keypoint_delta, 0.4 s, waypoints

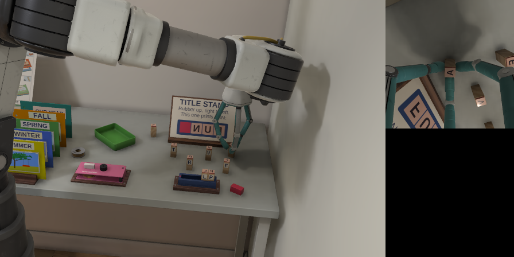R 155 647 1111, 0 100 0, -82 0 -57, 15, tips 0 -15 199, 13 8 200, -11 6 198. Base. Camera 1358, 3 47 88, 100 -7 0

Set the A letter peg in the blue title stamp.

R493473491487501489513501505t500505499i494495497m504498499 B500500500
